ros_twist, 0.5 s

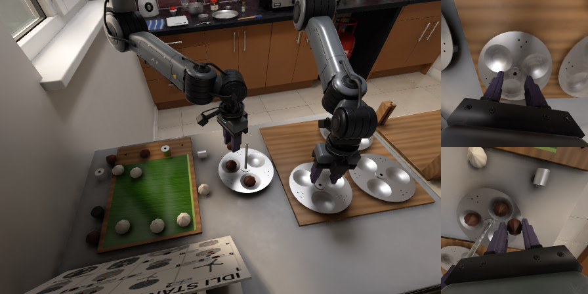R 296 -42 88, 0 0 -100, -94 -34 0, 32. L 470 185 63, 0 0 -100, 29 96 0, 45. Base. Camera 755 -148 587, -67 10 -74, 20 98 -5

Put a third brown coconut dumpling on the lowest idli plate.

right_twist: {linear: {x: 0.065, y: 0.129, z: -0.040}, angular: {x: 0.00, y: 0.00, z: 0.41}}
right_gripper: {position: 0.031}
left_twist: {linear: {x: 0.000, y: 0.000, z: 0.000}, angular: {x: 0.00, y: 0.00, z: 0.00}}
left_gripper: {position: 0.045}
cmd_vel: {linear: {x: 0.000, y: 0.000}, angular: {z: 0.000}}
